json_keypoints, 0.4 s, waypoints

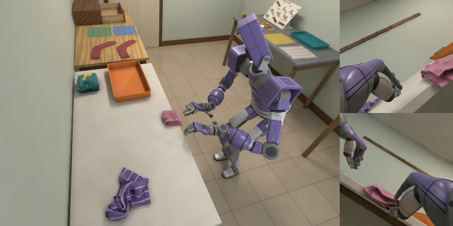R 487 -101 -4, 92 12 -37, 37 4 93, 12, tips 15 28 125, 15 66 126, 6 43 74, -10 40 66. L 558 97 42, 75 -22 -62, -59 18 -79, 0, tips 14 -43 123, 22 -51 126, 4 -50 125, -13 -51 122. Base. Camera 940 838 1034, -23 -66 -71, -96 28 5
{"right": {"points": [376.4, -116.0, 40.2, 481.1, -101.8, -18.9, 492.8, -100.4, 10.7], "thumb": [15.1, 27.7, 124.6], "index": [15.0, 65.9, 125.8], "middle": [6.2, 43.3, 74.4], "ring": [-10.2, 40.3, 66.3]}, "left": {"points": [467.1, 123.3, 116.0, 551.7, 98.7, 33.9, 563.5, 95.1, 49.6], "thumb": [13.9, -42.8, 122.5], "index": [21.9, -51.2, 125.8], "middle": [4.0, -49.7, 125.5], "ring": [-12.8, -51.0, 122.0]}, "base": [0.0, 0.0, 0.000]}

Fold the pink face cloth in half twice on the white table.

{"right": {"points": [395.3, -55.2, -3.2, 511.7, -42.3, -31.7, 515.1, -42.0, -7.8], "thumb": [15.2, 32.8, 124.6], "index": [15.3, 60.7, 125.8], "middle": [6.3, 43.1, 74.3], "ring": [-10.2, 40.4, 66.4]}, "left": {"points": [467.2, 123.3, 116.0, 551.7, 98.7, 33.8, 563.6, 95.2, 49.5], "thumb": [14.4, -43.5, 122.5], "index": [21.5, -49.3, 125.2], "middle": [4.1, -49.0, 125.2]}}
